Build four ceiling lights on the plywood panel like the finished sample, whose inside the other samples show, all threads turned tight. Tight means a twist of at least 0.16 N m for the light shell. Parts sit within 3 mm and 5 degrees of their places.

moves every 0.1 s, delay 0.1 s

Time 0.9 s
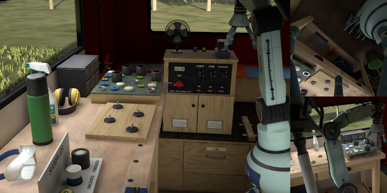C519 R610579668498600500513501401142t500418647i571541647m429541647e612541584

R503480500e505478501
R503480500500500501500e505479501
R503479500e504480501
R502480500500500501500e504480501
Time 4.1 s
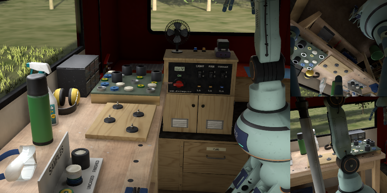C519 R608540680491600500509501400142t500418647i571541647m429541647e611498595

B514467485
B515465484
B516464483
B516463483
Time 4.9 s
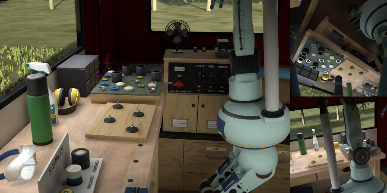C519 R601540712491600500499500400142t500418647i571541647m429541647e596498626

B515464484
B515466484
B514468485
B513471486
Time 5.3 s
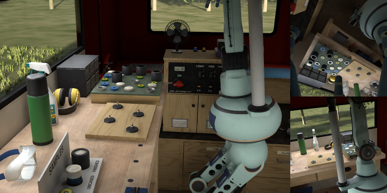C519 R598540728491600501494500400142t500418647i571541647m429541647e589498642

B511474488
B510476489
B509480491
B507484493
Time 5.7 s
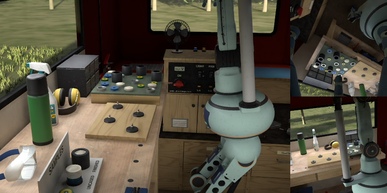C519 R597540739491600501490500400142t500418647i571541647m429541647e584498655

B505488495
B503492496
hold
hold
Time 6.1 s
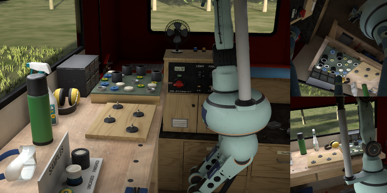C519 R597540744491600501489500401142t500418647i571541647m429541647e583498661

hold
hold
hold
R495500501500497499500t500502500i498499500m502499500
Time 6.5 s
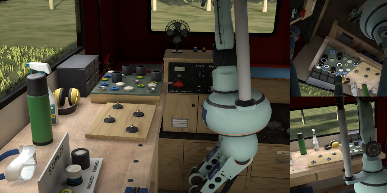C519 R597540743491600501489500401142t500418647i571541647m429541647e583498661

R488500500500494497500t500512500i490494500m510494500
R478500499500489496500i490494500m510494500
R471500499500485496500t500510499i491495499m509495499
R468500500500483497500t500507499i491495499m509495499
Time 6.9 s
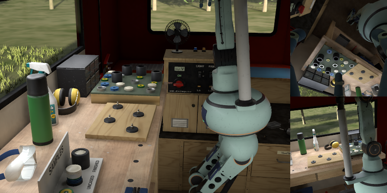C519 R590540743495600500502501400125t500429647i561535647m439535647e583498660

R467500499500483498500t500506500i490495500m510495500
R467500498500482498500t500506500i489494500m511494500
R467500497500482499500t500506500i489494500m511494500
R467500497500482500500t500507500i490494500m510494500
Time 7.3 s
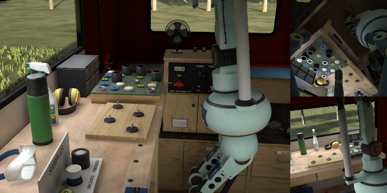C519 R576540743500600500528500404103t500437646i549529647m451529647e584498659

R467500496500482500500t500508500i490494500m510494500
R468500495500482501500t500508500i490494500m510494500
R469500495500482501500t500509500i490494500m510494500
R469500494500482501500t500509500i490494500m510494500
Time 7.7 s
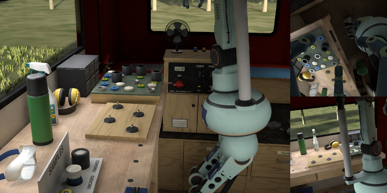C519 R563540741501600500550500414081t500446646i539523647m461523647e585498660

R470500493500482501500t500512500i496497500m504497500
R470500492499482501500t500512500i496498500m504498500
R470500492499482501500t500511500i498499500m502499500
R470500492500482501500t500507499i487493497m513493497
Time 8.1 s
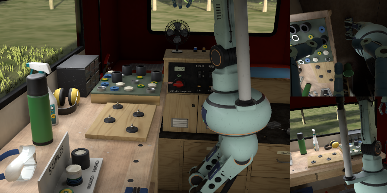C519 R548540738501600500574499433058t500461647i531518647m469518647e586498663

R471500491500482501500t500504500i499499500m501499500
R471500489500482501500t500510497i489494496m511494496
R471500489500482501500t500501500i505503501m495503501
R472500489499482500500t500498501
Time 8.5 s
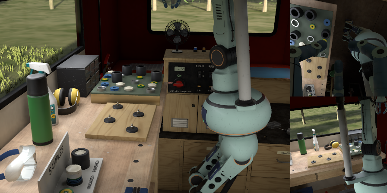C519 R536540734500600500589500454044t500468646i525514645m476514645e584498665

R472500488499482500500
R473500487500482501500
R473500486500482501500
R474500485499482501500
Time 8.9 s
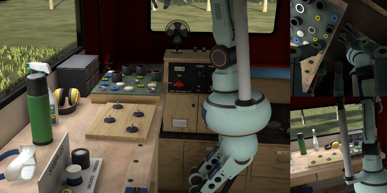C519 R522540728501600500599500483051t500466647i529517646m471517646e582498668

R474501485499482501500
R474501485500482500500
R475501484500482500500
R475503483499482501500
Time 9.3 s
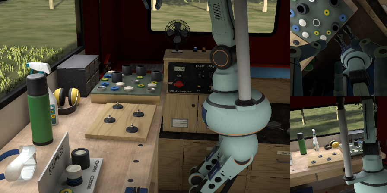C519 R511540722501600501599499511052t500466647i529517646m471517646e578499671

R475503483499482501500
R476504482500482501500
R476505481500482500500
R476505480499483500500
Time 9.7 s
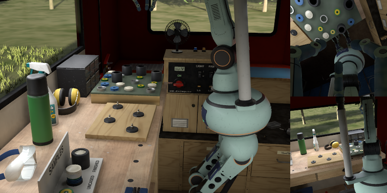C519 R500542714500600501592500538052t500466647i529517646m471517646e574500673

R476506479499483501500
R477508479499482501500
R479509479500482500500
R478511478500482500500
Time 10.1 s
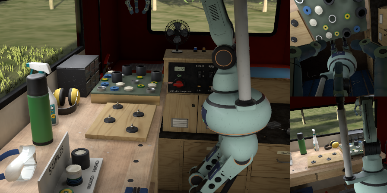C519 R489545705500600500579500562052t500466647i529517646m471517646e568502673

R478512477499482500500
R479514477499482501500
R479516476500482501500
R480519475500483500500
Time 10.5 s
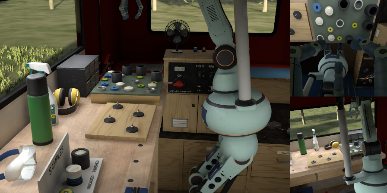C519 R480551695500600500559500581052t500466647i529517646m471517646e562504672

R480522474499482500500
R480526474499482501500
R481530474500483501500
R482536475500484500500
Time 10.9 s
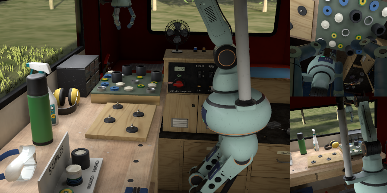C519 R471561683500600500535500594052t500466647i529517646m471517646e557506671

R483542476499485500500
R485548479499487500500
R489549483500489501500
R492547488500492501500
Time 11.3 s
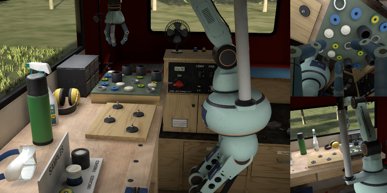C519 R464581673501600500514500599052t500466647i529517646m471517646e550509668

R495543492499495501500
R497536496
R499527498500499500500
R500521499500499500500
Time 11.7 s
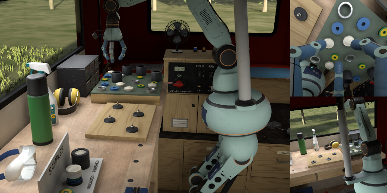C519 R462598670500600500507500600052t500466647i529517646m471517646e546512667

R499518499
R500512500
R500508500
R500504500
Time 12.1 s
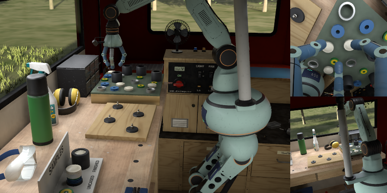C519 R462605670500600500507500600052t500466647i529517646m471517646e544514667

hold
hold
hold
R500505500
R500513499
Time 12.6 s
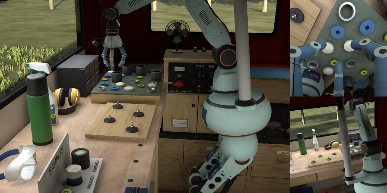C519 R462606670500600500507500600052t500466647i529517646m471517646e544514667

R500524498
R500532498
R500536499
R500536499
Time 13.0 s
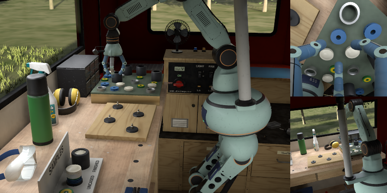C519 R462617669501600500507500600052t500466647i529517646m471517646e540516667

R500527499
R500515500
R500508500
hold
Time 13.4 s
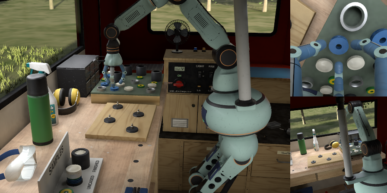C519 R462627669500600500507500600052t500466647i529517646m471517646e536519667

hold
hold
R501503500
R501506501
R500510501
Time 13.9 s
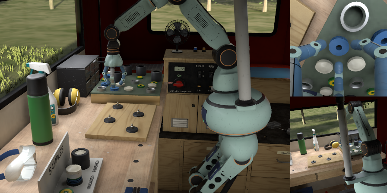C519 R462629669500600500507500600052t500466647i529517646m471517646e536520667

R500512500
R500510500
R500507500
hold
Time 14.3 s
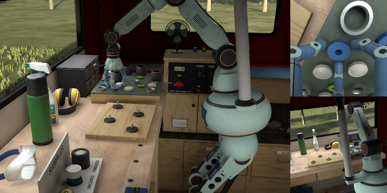C519 R462633669500600500507500600052t500466647i529517646m471517646e534521667

hold
Rt500505500i496498500m504498500
hold
Rt500505500i496498500m504498500
Rt500505500i496498500m504498500
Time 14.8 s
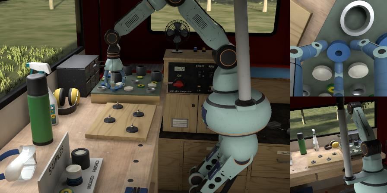C519 R462633669500600500507500600046t500469647i527516646m473516646e534521667

Rt500505500i496498500m504498500
Rt500505500i496498500m504498500
Rt500502499i498498499m502498499
Rt500505497i493496497m506496497
Rt500509496i489493495m511493495
hold
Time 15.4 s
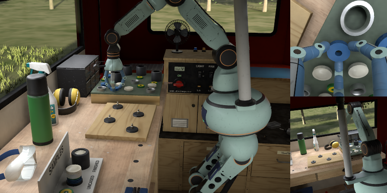C519 R462633669500600500507500600039t500473647i524514646m476514646e534521667

R500499500
R500494500
R500487499
R502478491
R505473481
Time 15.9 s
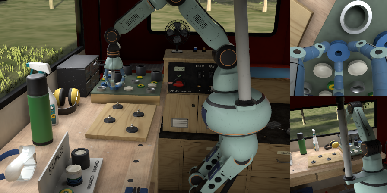C519 R462631669500600500507500600037t500474646i523514646m477514646e535520667

R508473467
R511478456
R513485449500500500500
R514490446
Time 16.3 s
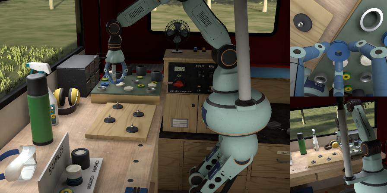C519 R466620656500600500507500600037t500474646i523514646m477514646e541515662

R513493446
R513495446
R513497446
R514499445
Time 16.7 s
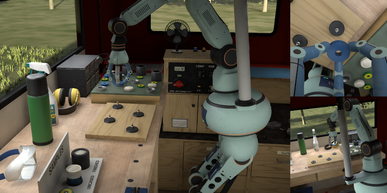C519 R471616632500600500507500600037t500474646i523514646m477514646e545513654

R514500445
R513501445
R513502446
R513503447
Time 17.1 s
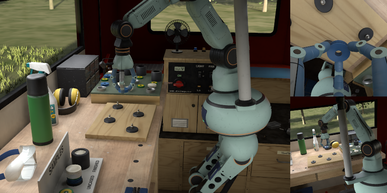C519 R477616608500600501507499600037t500474646i523514646m477514646e545515645

R514504446
R514506446
R513509448
R511513454
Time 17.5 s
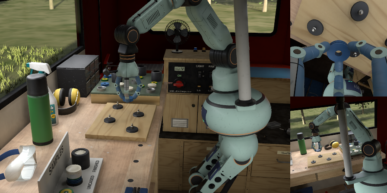C519 R483618584500600501507499600037t500474646i523514646m477514646e544520633

R508516465
R505518478
R503515490
R501510498
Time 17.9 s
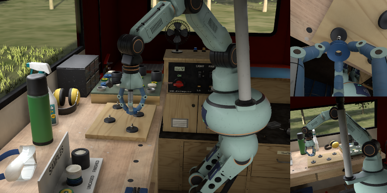C519 R486625568501600500507499600037t500474646i523514646m477514646e542526624

R500504500
R500502500
hold
hold
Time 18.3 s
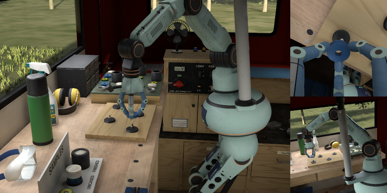C519 R487627568500600500507500600037t500474646i523514646m477514646e542527623

R499503502
R499507504
R499513504
R499517504
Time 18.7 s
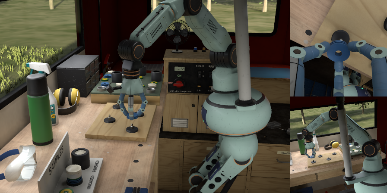C519 R487629568501600500507500600037t500474646i523514646m477514646e541528623

R500516503
R500512501500500501500
R500510500
R500509500
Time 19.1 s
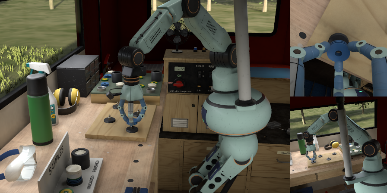C519 R486635570500600500507500600037t500474646i523514646m477514646e540530622

R500509500
R500509500
R500508500
R500506500
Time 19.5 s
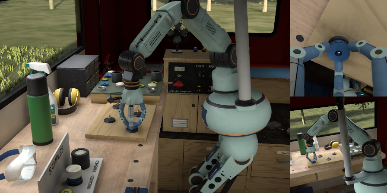C519 R486640570500600500507500600037t500474646i523514646m477514646e539531621

R500503500
R500501500
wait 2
R500501500t500504498i495496498m505497498
Rt500499500i499500500m501500500
Rt500498500i502501500m498501500
Rt500496500i504502500m496502500
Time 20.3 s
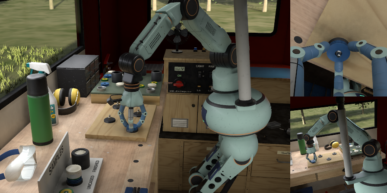C519 R486641570500600500507500600039t500473646i524514646m477514646e538532621

Rt500494500i505503500m495503500
Rm495502500
hold
hold
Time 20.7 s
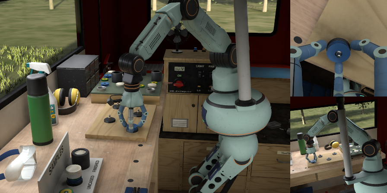C519 R486641570500600500507500600050t500467646i528517646m472517646e538532621

R500497500
R500492500i501500500
R500484501t500502500i498498500m502499500
R500474503t500505499i493496498m507496498
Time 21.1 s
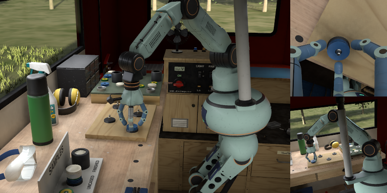C519 R486639570500600500507500600052t500466646i529517646m470517646e539531621

R501467512500499500500t500501500i498499500m501499500
R502464525500498499500t500504499i495497499m505497499
R503468537500497499500t500498501i503502501m497502501
R503476545500496500500
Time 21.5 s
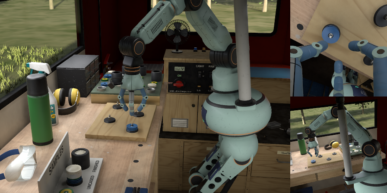C519 R487625577500600499504501600042t500470646i524514646m475514645e543523628

R503483549501495500500m497502501
R503488551501496499500
R503491552501496499500
R503494553501495500500
